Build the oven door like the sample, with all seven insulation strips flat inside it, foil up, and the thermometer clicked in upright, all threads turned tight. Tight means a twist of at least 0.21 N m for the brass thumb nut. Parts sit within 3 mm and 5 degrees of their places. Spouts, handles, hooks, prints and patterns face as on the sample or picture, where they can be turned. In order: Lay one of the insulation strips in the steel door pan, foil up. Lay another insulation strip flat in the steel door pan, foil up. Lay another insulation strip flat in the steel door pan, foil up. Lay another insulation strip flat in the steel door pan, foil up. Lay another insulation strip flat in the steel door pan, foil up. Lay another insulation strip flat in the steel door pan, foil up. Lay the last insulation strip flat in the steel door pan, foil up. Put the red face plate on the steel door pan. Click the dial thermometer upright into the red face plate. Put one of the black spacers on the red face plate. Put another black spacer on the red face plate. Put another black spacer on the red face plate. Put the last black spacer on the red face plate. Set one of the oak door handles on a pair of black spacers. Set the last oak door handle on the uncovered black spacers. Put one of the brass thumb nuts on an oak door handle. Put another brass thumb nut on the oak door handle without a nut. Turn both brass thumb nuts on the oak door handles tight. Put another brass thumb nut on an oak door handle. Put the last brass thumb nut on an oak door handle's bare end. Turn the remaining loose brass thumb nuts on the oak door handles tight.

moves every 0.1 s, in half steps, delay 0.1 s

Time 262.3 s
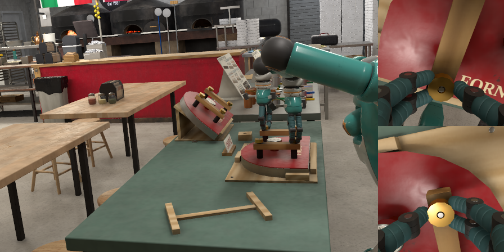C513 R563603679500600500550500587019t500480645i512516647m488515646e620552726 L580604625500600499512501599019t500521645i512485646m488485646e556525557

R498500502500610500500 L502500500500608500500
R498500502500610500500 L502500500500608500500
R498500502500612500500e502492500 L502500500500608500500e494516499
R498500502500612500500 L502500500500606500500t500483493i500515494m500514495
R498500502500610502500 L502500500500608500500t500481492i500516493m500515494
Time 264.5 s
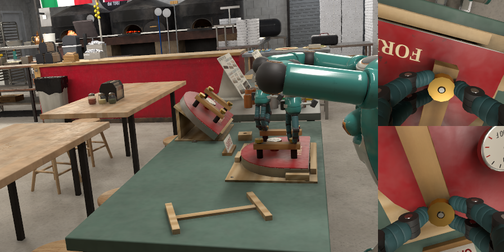C513 R563603679500600500448500415019t500480645i512517647m488515646e620549726 L581604626501600499493499400020t500521645i512484646m488484646e552540556

R500496500t500497500i500502500m500503500 L500496500t500503500i500498500m500497500
R500494500500490500500t500497500i500503499m500503499 L500494500500488500500t500503500i500497500m500496500
R500494500500470500500t500494500i500509499m500509500 L500494500500468500500t500506500i500491500m500491500
R500496500500442500500t500496500 L500496500500440500500t500503500i500491500
R500500500500414500500i500505499 L500498500500414500500t500501500e504482501
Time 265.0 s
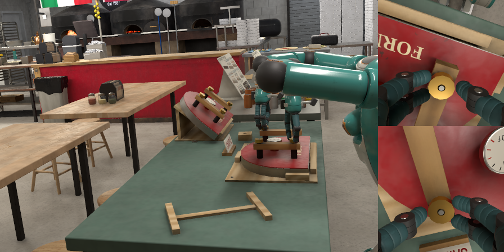C513 R563602679500600500462500408032t500474645i512524647m488522646e620549726 L581603626501600499510499401033t500527645i512478647m488478647e552539556

R500500500500398500500i500501500 L500500500500398500500i500497500
R500500500500392500500e500498500 L500500500500394500500
R500498498500392500500 L500500500500394500500
R500498500500392500500 L498500500500392500500e506480501
R500502500500390500500 L498500500500392500500
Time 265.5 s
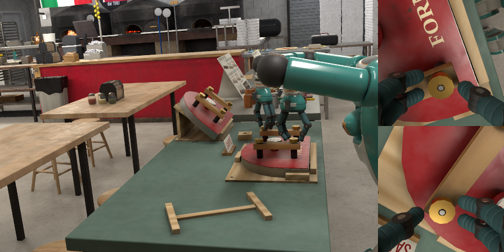C513 R563601679500600500545500411037t500473645i512527647m488526647e620549726 L581603626501600499581499442037t500527645i512473647m488474647e553535556

R500500500500390500500 L500498500500392500500
R500500500500390500500 L500500498500392500500e506482501
R500500500500392500500 L500500500500394500500
R500500500500392500500 L500500500500394500500e508476502
R500500500500390500500 L500500500500392500500
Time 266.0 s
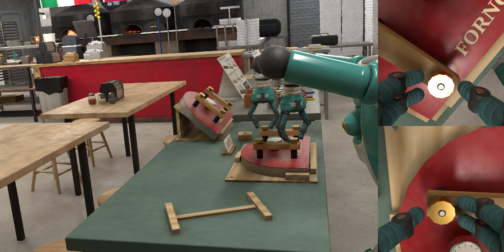C513 R563602679500600500600500491037t500473645i512527647m488526647e620551726 L581603625500600499593500538037t500527645i512473647m488474647e554530556

R500500500500390502500 L500500500500392500500
R500500498500392502500e502498500 L502500500500392500500
R500500500500392500500 L500500500500394500500
R502500500500390500500 L500500500500394500500e512472503
R500502500500390500500 L500500500500392500500
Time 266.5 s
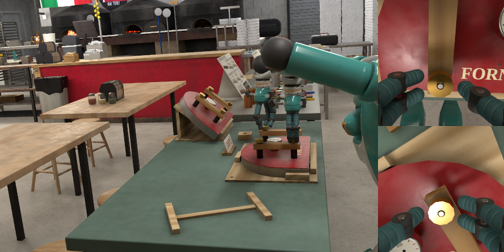C513 R563601679500600500560500580037t500473645i512527647m488526647e620551726 L581602626500600499518500598037t500527645i512473647m488474647e556525557

R500500500500392500500 L502498500500392500500
R500500500500392500500 L502502498500394500500
R500500500500390500500 L500500500500394500500e515472505
R500500500502390500500 L500500500500392500500
R500500500502392500500e500498500 L500500500500392500500
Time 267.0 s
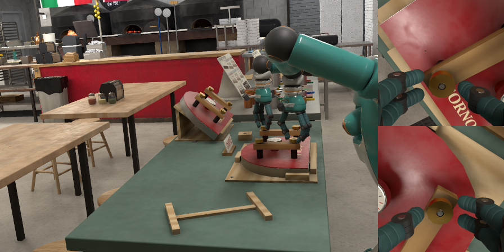C513 R563602679500600500453500589037t500473645i512527647m488526647e620554726 L580603626500600500420500560037t500527645i512473647m488474647e561516558

R500498500500392500500 L500500500500392500500
R500498502500392500500 L500500500500392500500
R500502502500390500500 L500500500500392500500e522470511
R500504500500390500500 L500502500500394500500
R500504500500404500500 L500504500500406500500
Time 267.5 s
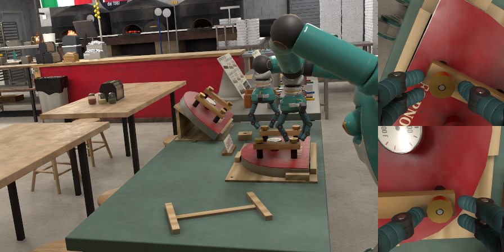C513 R563602679500600500402500517037t500473645i512527647m488526647e620554726 L580603625500600500403500474037t500527645i512473647m488474647e565510560

R500506500500426500500 L500506500500426500500
R500506500500452500500 L500506500500452500500
R500504498500478500500 L500504500
L500502500500496500500
L500500500
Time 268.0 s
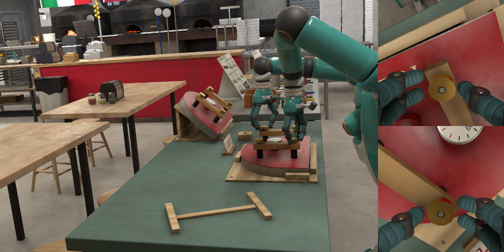C513 R563603679500600500409500459037t500473645i512527647m488526647e620555726 L580604625499600500433499425037t500527645i512473647m488474647e568506563

hold
Rt500504500i500494500m500495500 Lt500495500i500506500m500505500
hold
Rt500504501i500494500m500495500 Li500506500m500505500
Rt500504501i500494500m500495500 Lt500501500i500506500m500505500
Rt500505500i500494500m500495500 L500500500t500501500i500506500m500505500
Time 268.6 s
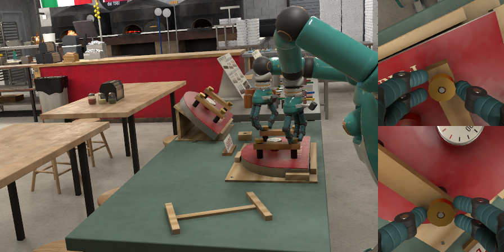C513 R563603679500600500409500460028t500476645i512521647m488522647e620555726 L580604625499600500433499425028t500524645i512479647m488478647e568506563

Rt500506500i500494500m500495500 Li500506500m500505500
Rt500501500i500499500m500495500 Li500506500m500505500
Rt500507498i500494498m500495499 Li500501499m500505500
Rt500519492i500485494m500487495 Li500502499m500501500
Rt500529485i500478490m500479490 Lt500488497i500511496m500509497
Rt500523489i500482492m500484493 Lt500479492i500518493m500516493
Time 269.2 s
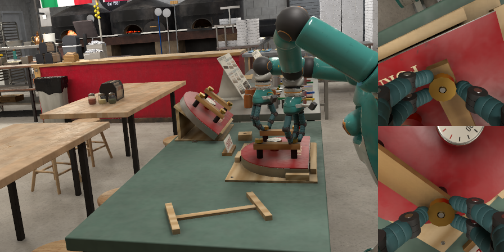C513 R563603679500600500408500460019t500480646i512516647m488516647e620555726 L580604626500600500433499425024t500525645i512484647m488484647e568506563

Rt500523490i500482493m500484494 Lt500481493m500515494
R498498500500512500500 L498500500500512500500t500479491i500519492m500516493
R498498500500534500500 L498500500500534500500
R498498500500558500500t500526488i500479491m500481492e500492500 L498498500500560500500
R498498502500580500500t500529486i500477490m500479491 L498498500500588500500t500479491i500520492m500517493e483522492
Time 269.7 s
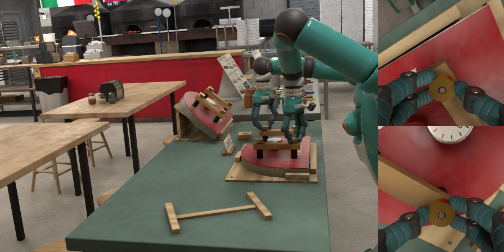C513 R563603679500600500403500476018t500481645i512516647m488516646e620555726 L580604626500600500421499438019t500522645i512485647m488486646e567507562

R498498502500594500500t500531483i500475488m500477489 L498500500500604500500i500519492m500516493
R498498502500600500500i500475489 L498500500500608500500i500520491m500517492
R498498502500600500500 L500498500500610500500t500480492i500519492m500516493
R498498502500600500500i500476489m500478490 L500498502500612500500i500518492e485522493
R498498502500600500500 L500498502500610500500
